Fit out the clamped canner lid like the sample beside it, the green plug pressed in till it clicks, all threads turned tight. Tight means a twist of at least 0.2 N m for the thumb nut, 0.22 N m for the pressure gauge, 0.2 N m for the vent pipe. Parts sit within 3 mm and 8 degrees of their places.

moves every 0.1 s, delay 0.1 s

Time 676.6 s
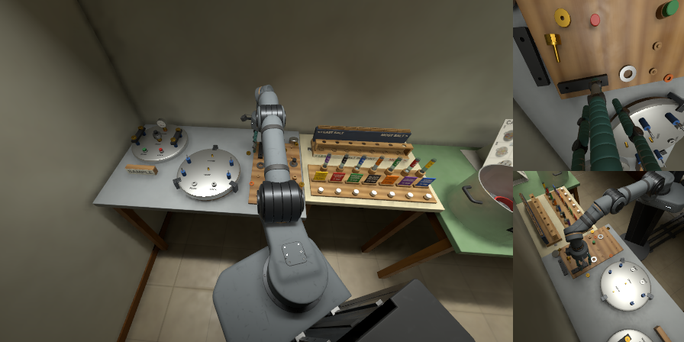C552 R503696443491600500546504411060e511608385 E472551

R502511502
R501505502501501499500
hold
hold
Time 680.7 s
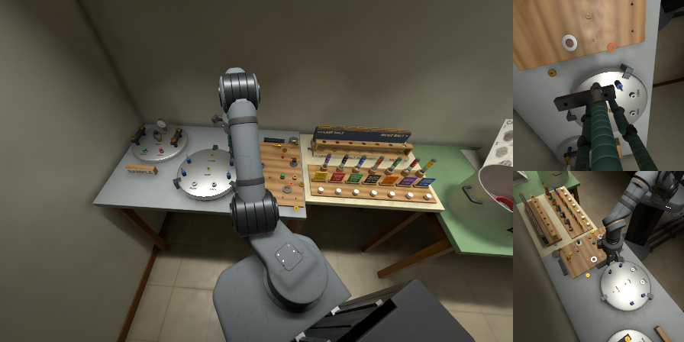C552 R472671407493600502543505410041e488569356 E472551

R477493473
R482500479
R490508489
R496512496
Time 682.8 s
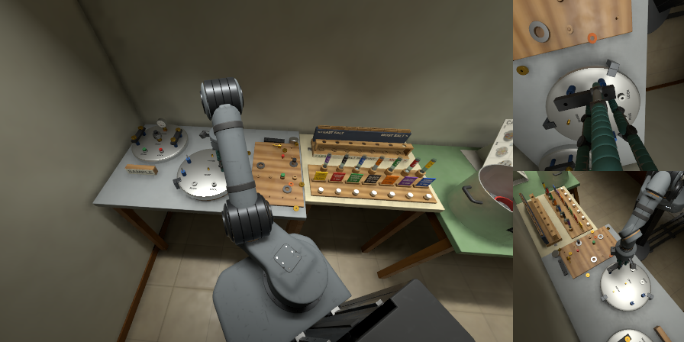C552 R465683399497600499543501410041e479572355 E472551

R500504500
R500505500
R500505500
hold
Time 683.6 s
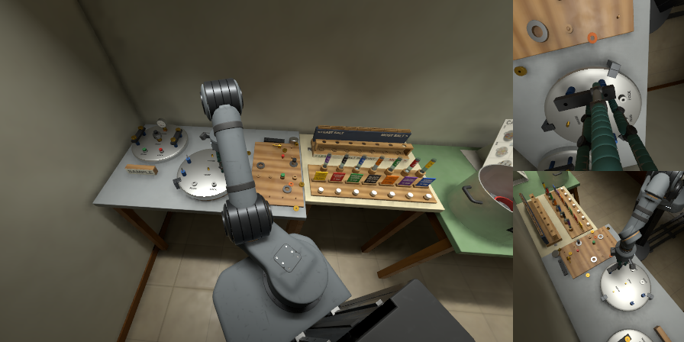C552 R464686399497600499543501410041e479574356 E472551

R500508500
R500506500
hold
R500501500
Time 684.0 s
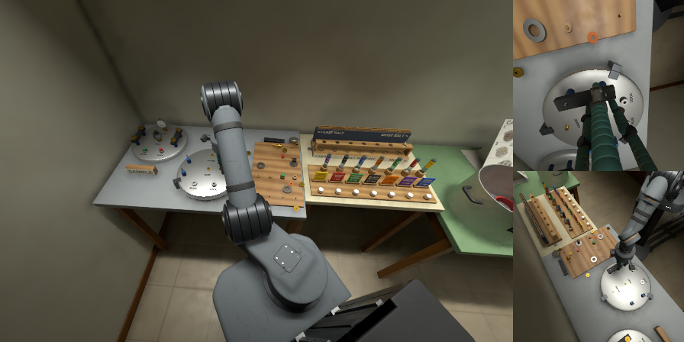C552 R465688399497600499543501410041e479575357 E472551

hold
hold
R500502500
R500505500
R500506500
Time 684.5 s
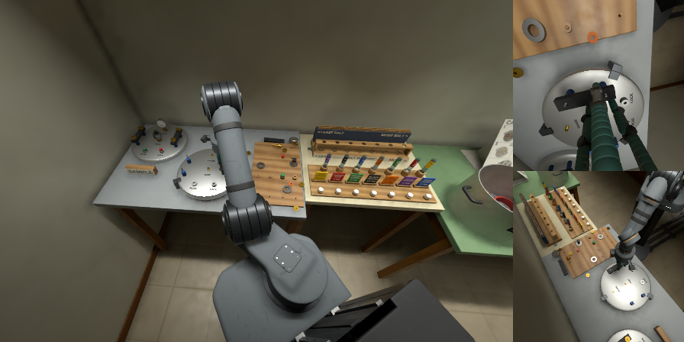C552 R465689399497600499543501410041e479575357 E472551

R500505500
hold
R500501499
hold
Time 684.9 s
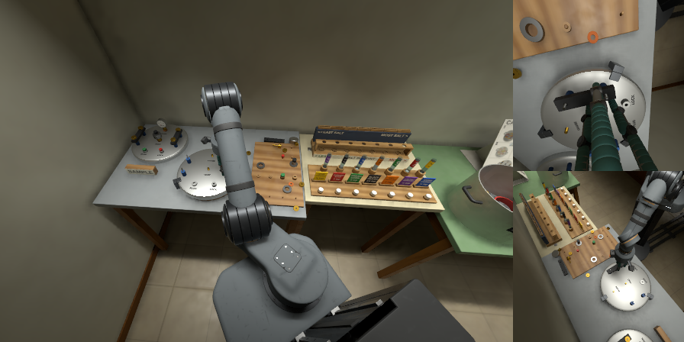C552 R465691399497600500543501410041e478576358 E472551

hold
R500501500499500500520
hold
hold
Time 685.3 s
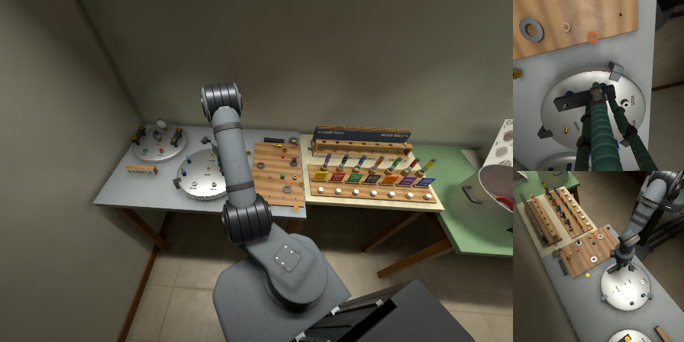C552 R465691399497600499543501410048e478577358 E472551

hold
hold
hold
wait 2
R500488500
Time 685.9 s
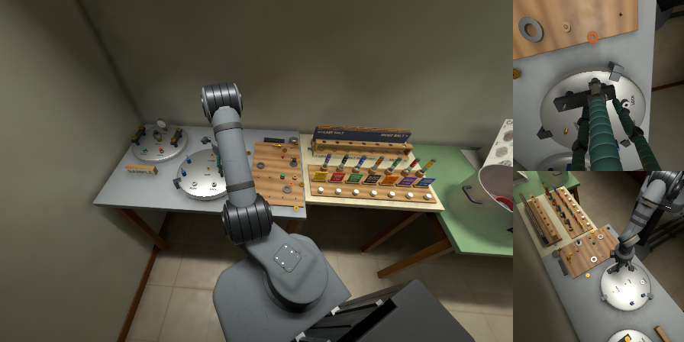C552 R465691399497600499543500410061e478577358 E472551

R501477501
R506476503501497500500
R513481507501493500495
R525489515501490500500
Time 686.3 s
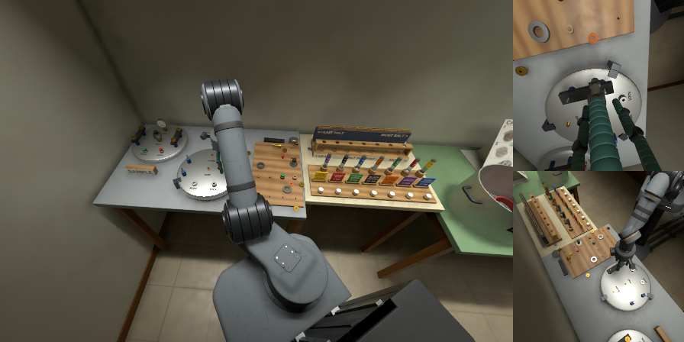C552 R466683400497600500546501411061e481572356 E472551

R535495523501487500491
R542500528501485499500
R545503529501483499496
R545505529502483499500
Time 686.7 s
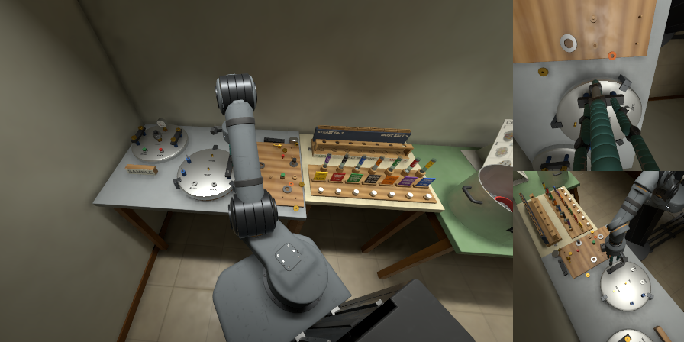C552 R481681410498600501563502422050e492573362 E472551

R545505529502483499496
R545506529502483499500
R545508529502483499496
R545509529502482499500
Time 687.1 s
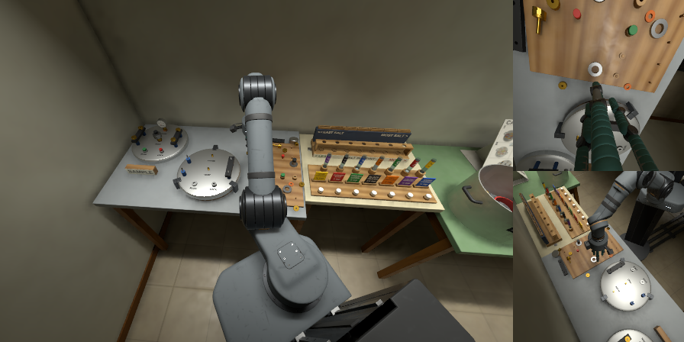C552 R501683422498600503580503441043e505579371 E472551

R545509529502482498496
R544510528502483498500
R543511528502483499500
R543513528502484499500
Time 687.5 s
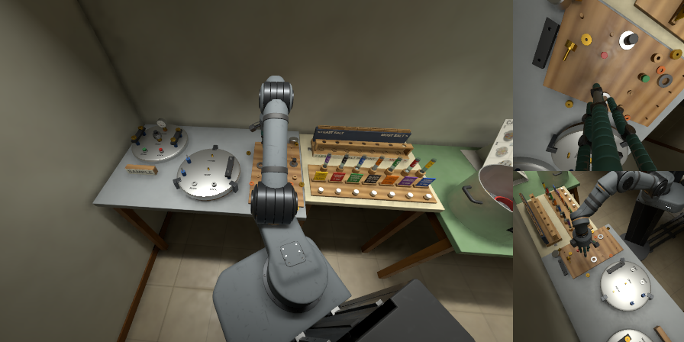C552 R520688434500600504593502463037e519589379 E472551

R542514528502485498500
R537515525502486498500
R530516521502487499500
R519516514502491499500
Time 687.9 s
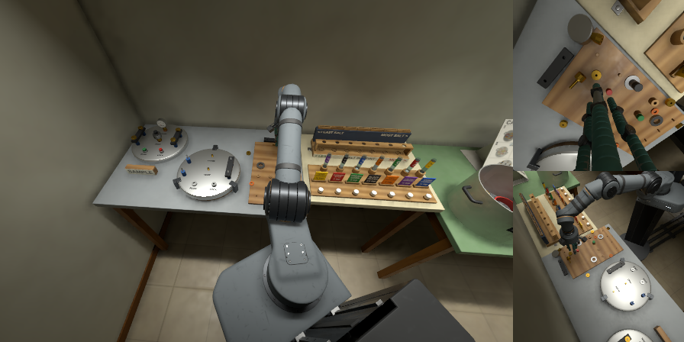C552 R537694445501600506599500485037e531605385 E472551

R509515508502495499500
R502509504
R501504502501499500500
hold
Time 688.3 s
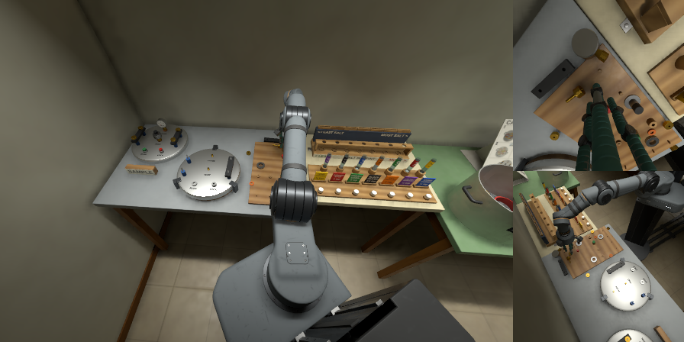C552 R541699447501600507600500492037e533610385 E472551

hold
hold
hold
R499510502
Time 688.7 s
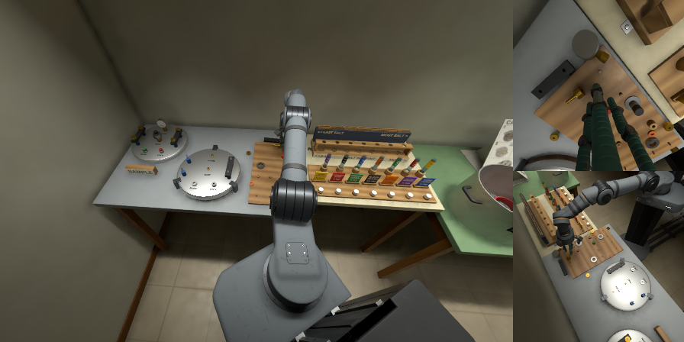C552 R541699448501600508600500492037e533610385 E472551

R499520504
R499522504
R500515503
R500507501
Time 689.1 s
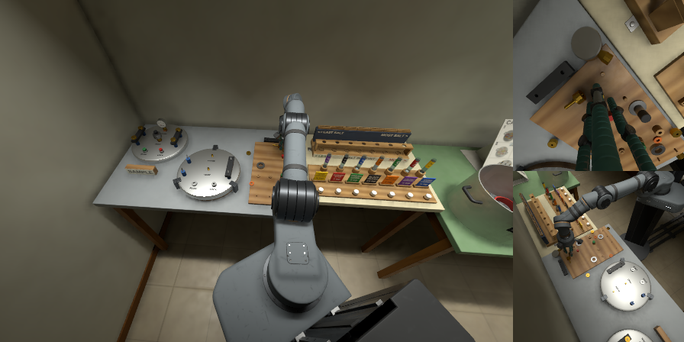C552 R540705448501600507600500492037e533618386 E472551

R500502500
hold
R500500500500500500489
R500500500
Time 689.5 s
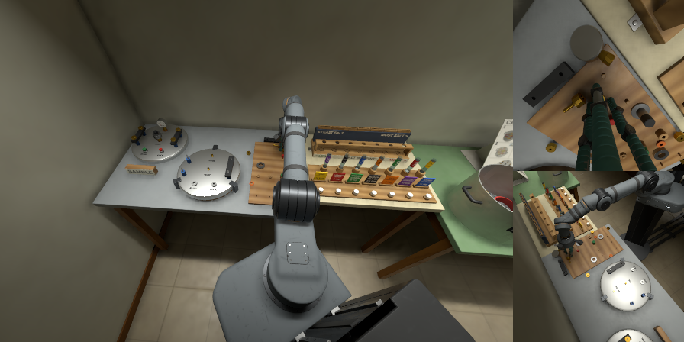C552 R540707449501600508600500492037e533620386 E472551

hold
hold
R500500500500500500489
hold
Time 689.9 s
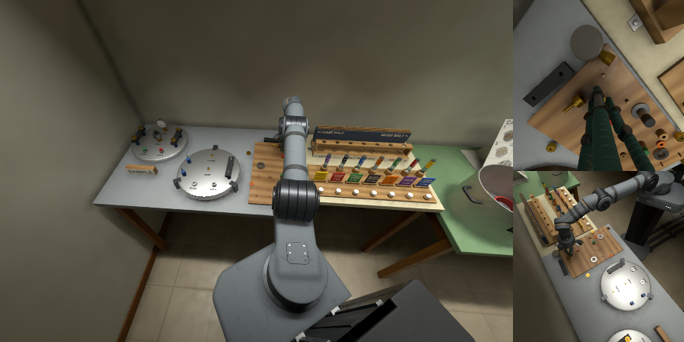C552 R540707449501600508600500492026e533620386 E472551

hold
hold
hold
hold
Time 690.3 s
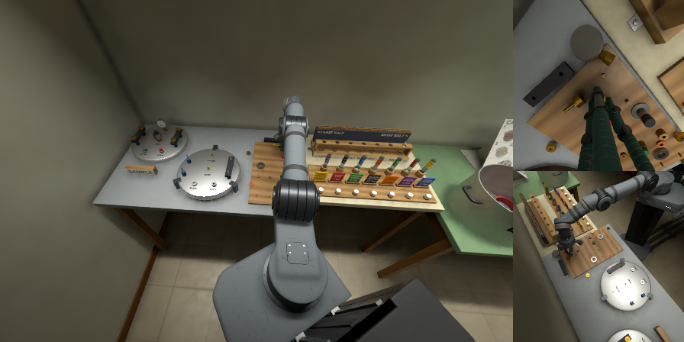C552 R540707449501600508600500492025e533620386 E472551

hold
hold
R499489500500498500500
R497478499500494500500
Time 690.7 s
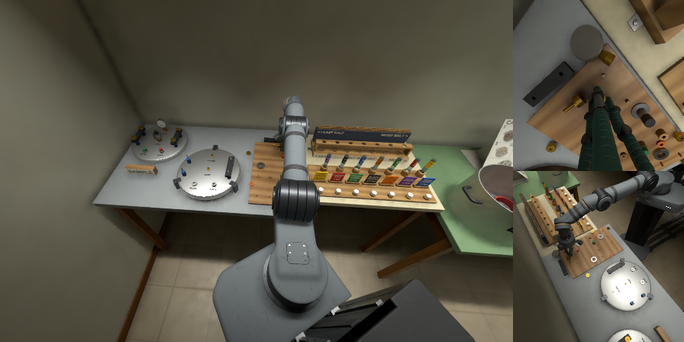C552 R540706449501600508600500493024e533618386 E472551

R486473494499485500500
R474473488498476499500
R463474483498469499500
R456474479498465499500
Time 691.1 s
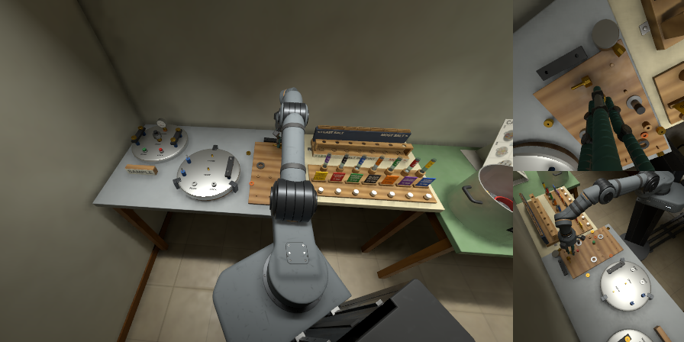C552 R530694445499600507597499525024e527601384 E472551

R455475477498464499500
R455477478498464499500
R454479478497463500500
R452480478497462500500
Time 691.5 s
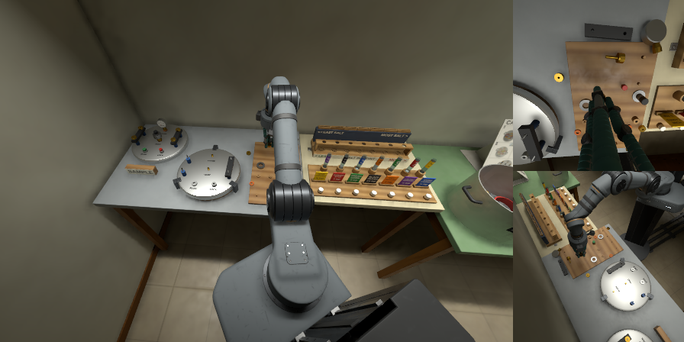C552 R511684436498600504569499572024e516587379 E472551

R452481478498462501500
R452481478499462501500
R453482478499462501500
R453484478499463501500
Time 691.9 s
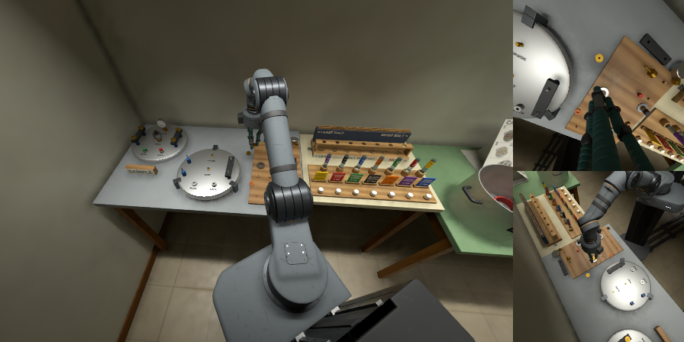C552 R493677428496600501526500596024e509581374 E472551

R454487479499465502500
R456490480499467502500
R463495483500470502500
R471502486500475502500
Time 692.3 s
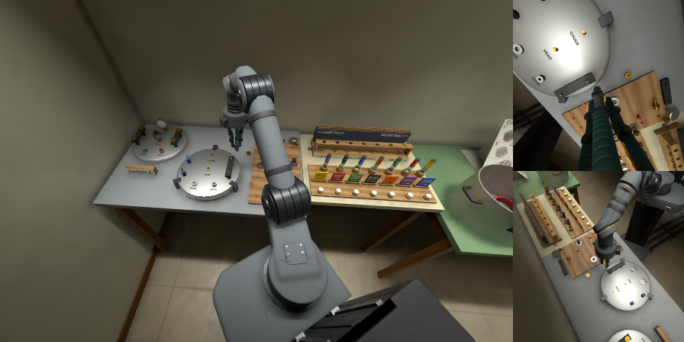C552 R472672418494600498471500596024e497577369 E472551

R484509492500485501500
R494513498500494501500
R499510500500498501500
R501504501
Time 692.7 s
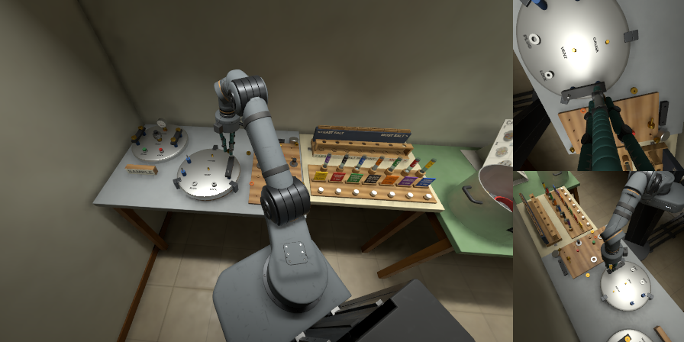C552 R467676416493600497457500590024e494579369 E472551

R501501500
hold
hold
hold
R501507500
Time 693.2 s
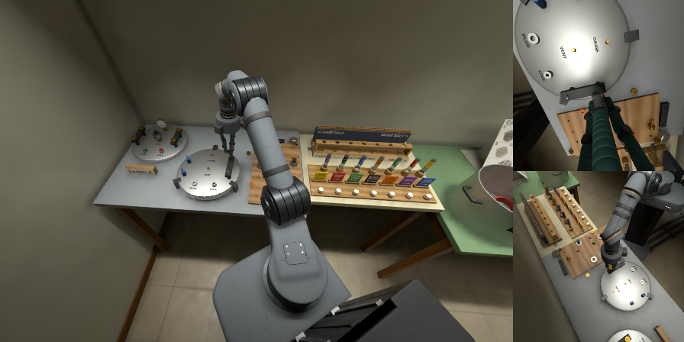C552 R468676416493600497457500590024e495579369 E472551

R501514499
R501516499
R500513500
R500507500
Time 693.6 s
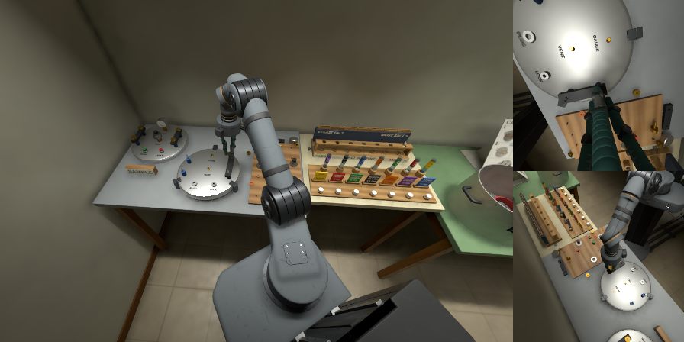C552 R468682416493600497457500590024e494581370 E472551

hold
hold
R500503500
R500506500
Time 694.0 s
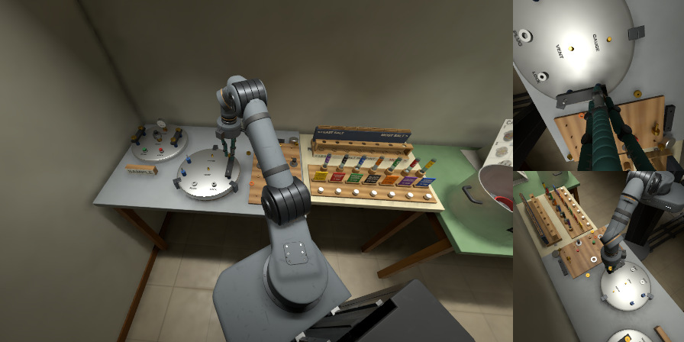C552 R468683416493600497457500590024e494581371 E472551

R500509500
R500509500
R500506500
hold
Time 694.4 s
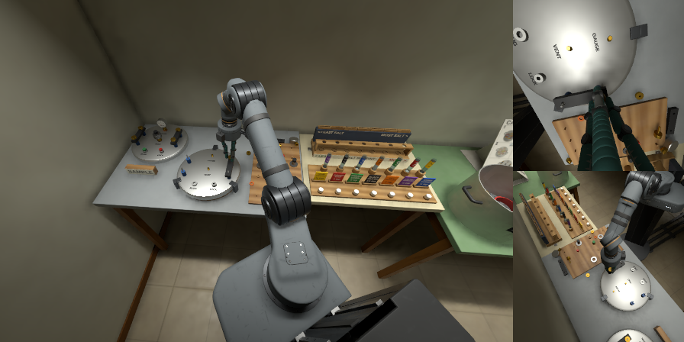C552 R468686416493600497457500590025e494583372 E472551

hold
R501501500498524500500
R500501500496548499500
R500501500495558498500
